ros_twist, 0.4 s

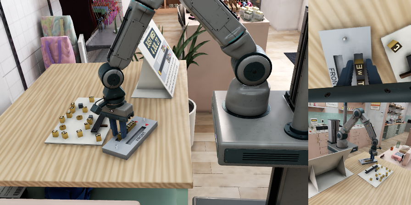R 504 110 41, 0 0 -100, 93 -37 0, 26. Base. Camera 253 916 629, 13 -86 -49, -99 -11 -6

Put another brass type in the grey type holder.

twist: {linear: {x: 0.052, y: -0.008, z: 0.057}, angular: {x: 0.00, y: 0.00, z: -0.82}}
gripper: {position: 0.026}
cmd_vel: {linear: {x: 0.000, y: 0.000}, angular: {z: 0.000}}
